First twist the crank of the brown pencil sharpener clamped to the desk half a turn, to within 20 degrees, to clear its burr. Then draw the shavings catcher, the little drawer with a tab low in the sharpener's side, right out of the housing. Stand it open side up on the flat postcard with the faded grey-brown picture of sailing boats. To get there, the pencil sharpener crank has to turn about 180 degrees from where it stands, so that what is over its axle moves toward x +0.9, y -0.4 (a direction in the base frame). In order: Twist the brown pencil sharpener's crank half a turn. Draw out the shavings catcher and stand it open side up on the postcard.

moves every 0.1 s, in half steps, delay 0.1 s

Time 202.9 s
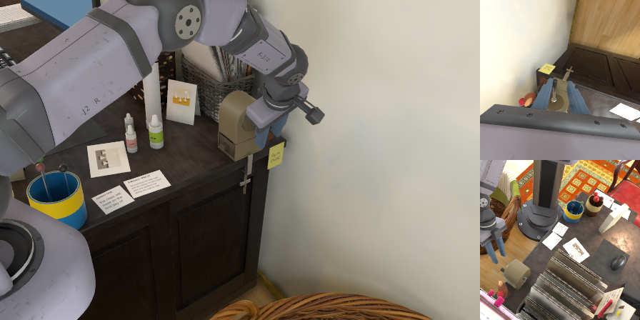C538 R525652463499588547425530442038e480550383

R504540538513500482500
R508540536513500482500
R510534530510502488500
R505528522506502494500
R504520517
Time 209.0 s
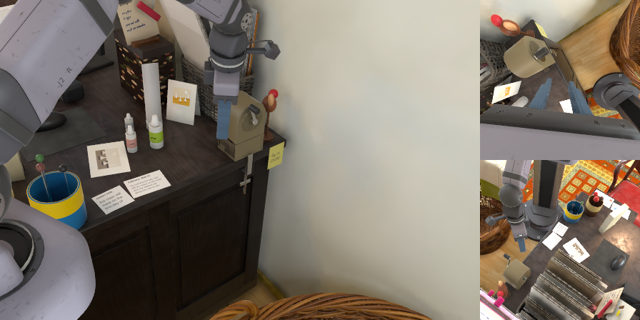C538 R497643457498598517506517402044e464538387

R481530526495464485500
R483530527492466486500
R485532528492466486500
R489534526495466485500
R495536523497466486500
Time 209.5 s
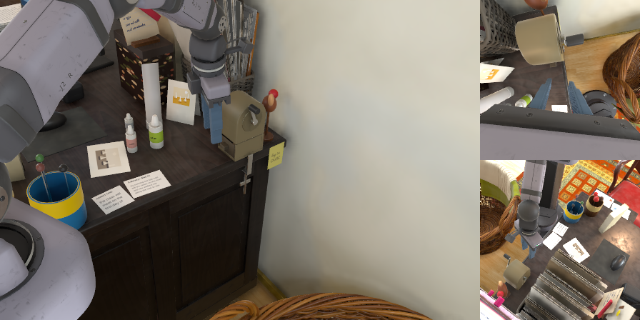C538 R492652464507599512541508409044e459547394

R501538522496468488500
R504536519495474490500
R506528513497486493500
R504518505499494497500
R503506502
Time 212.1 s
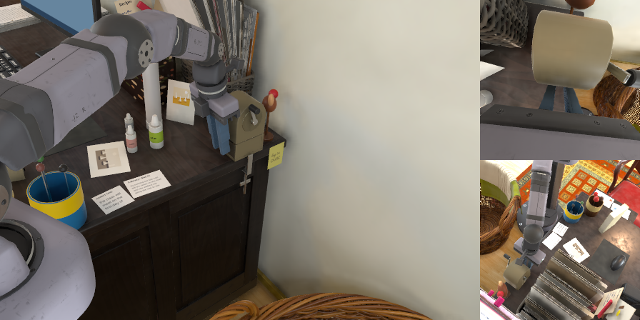C538 R498668473514598511561500421020e461568400

R476500482
R463500472
R456500465
R454500464
R452500463
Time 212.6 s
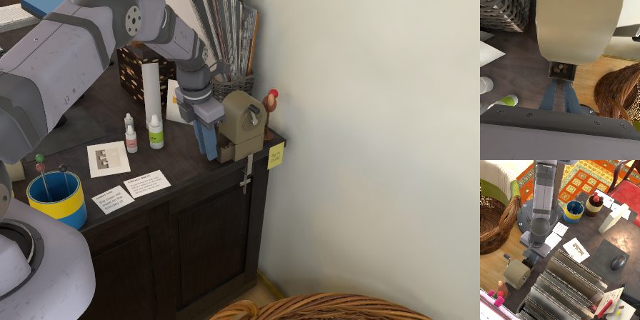C538 R488668466514598512561501421020e457554399

R452500463
R451498462499502502500
R447494460
R438480459498506499500
R429466458498512499500
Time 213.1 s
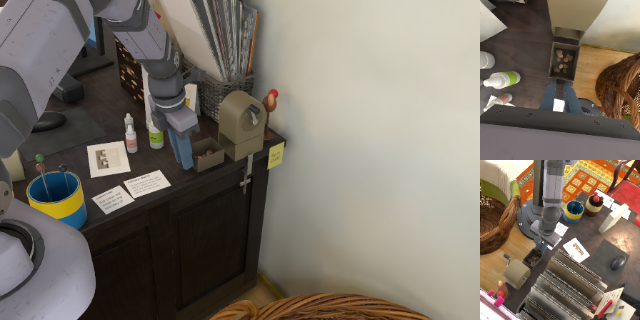C538 R473666455514598511559501419020e449542395

R419464463500514500500
R409472472499516502500
R400482482499518502500
R395492491499518502500
R393500494499518502500
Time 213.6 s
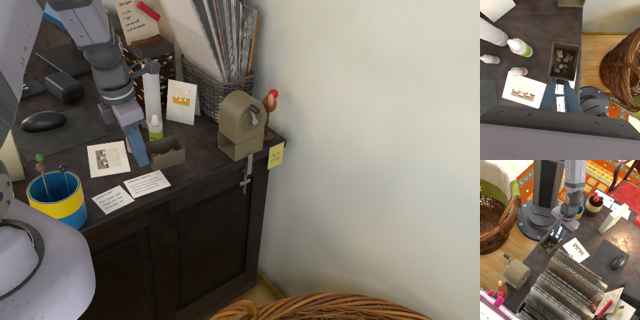C538 R448660449516598509546501411020e435533391

R392502499499518502500
R399506507499518502500
R405514516500516500500
R422522527500510500500
R447526535
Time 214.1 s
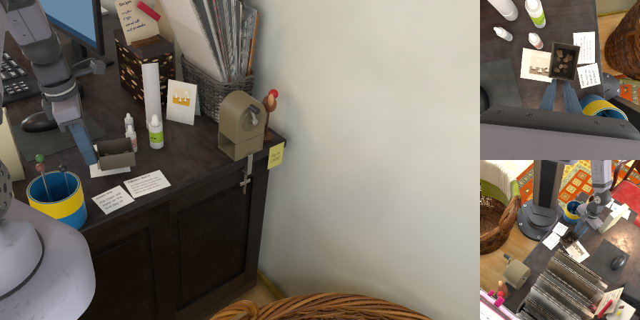C538 R422662452517598506532500405020e420539394

R470524536501502503500
R489518526
R498510515
hold
hold
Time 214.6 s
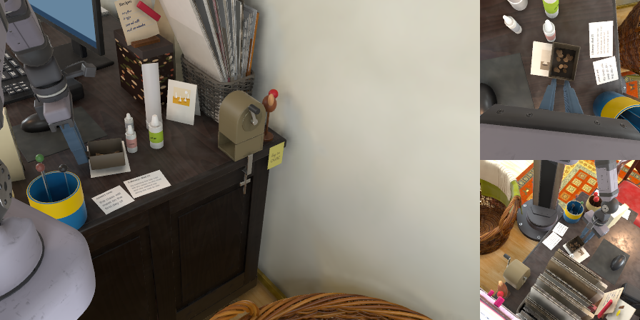C538 R418667458516599506532500405020e418546398

hold
R500500500
R499504502
R497508505
R499510506
R499510506
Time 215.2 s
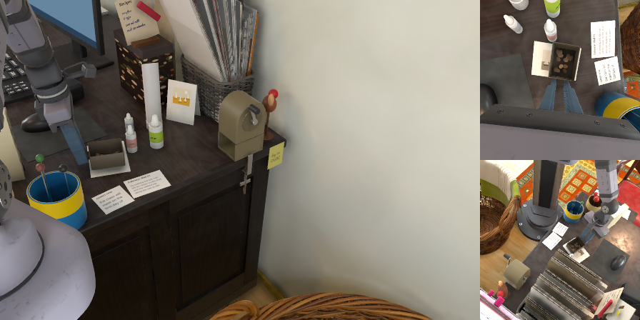C538 R417668459516599506532500405020e418547398

R500510504
R499510502
R500510500
R500500500
hold
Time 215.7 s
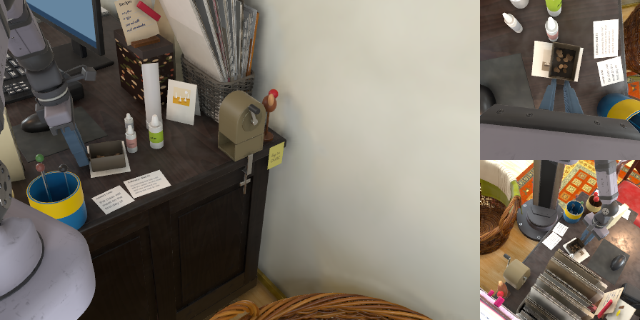C538 R417670459517598506532500405020e418549399

R500500500
hold
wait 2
R500500500500500500524
hold
hold
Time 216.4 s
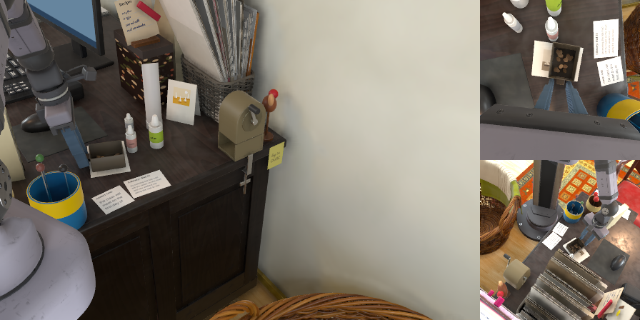C538 R417670459517598506532500405043e418549399

hold
R498498499
R498488499
R498476499500500500510
R498454499
R497434498500500500515
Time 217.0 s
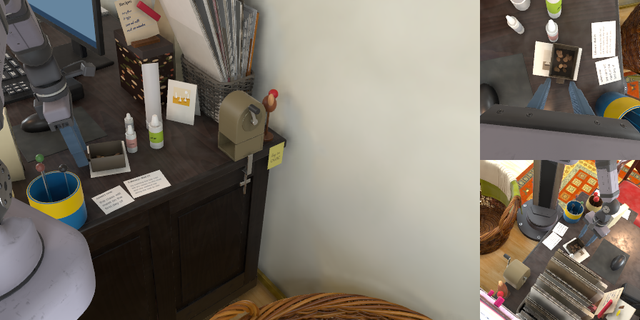C538 R417664459516598506532501405054e418545397

R498424499
R498428499500500500509
R500446500
R500468500
R500486500
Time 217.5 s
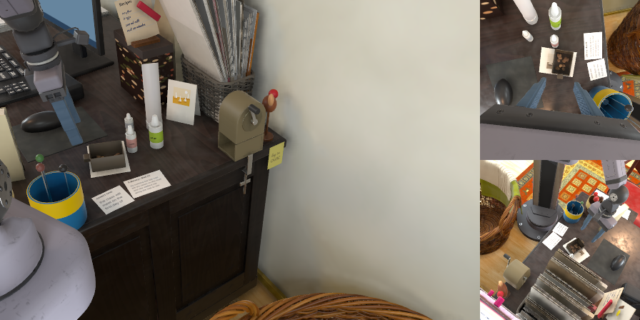C538 R417648459516598507532501405072e419536392

hold
hold
hold
hold
hold
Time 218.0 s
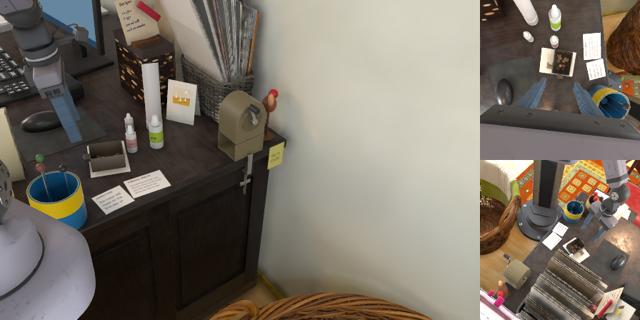C538 R416647459516598506532501405072e419535392

hold
hold
hold
hold
hold
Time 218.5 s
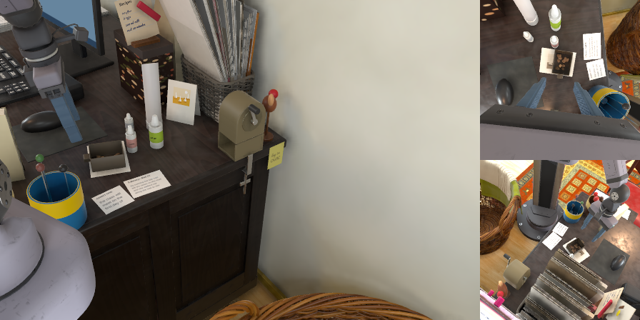C538 R416647459516598506532501405072e419535392

done
